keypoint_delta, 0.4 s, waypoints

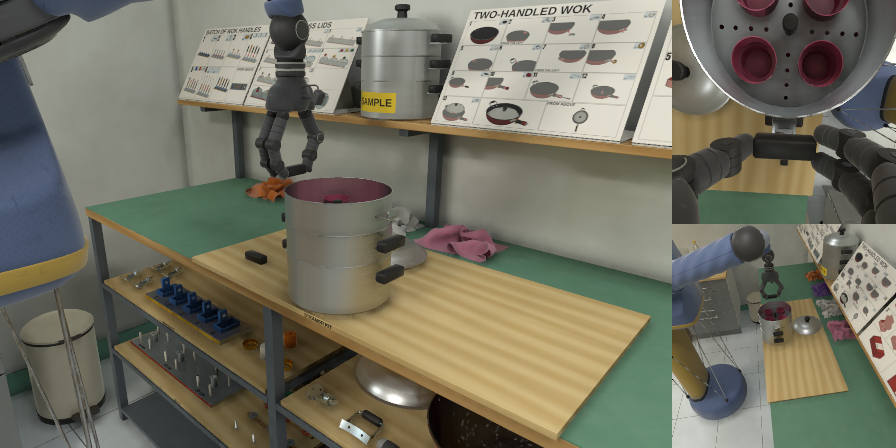R -90 212 1055, 0 100 -1, -69 0 -72, 56, tips 0 -40 176, 15 39 178, -15 39 178. Camera 473, 0 31 95, 100 0 0

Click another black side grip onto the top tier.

R501529499488501491509501511t500510498i500493499m500492499
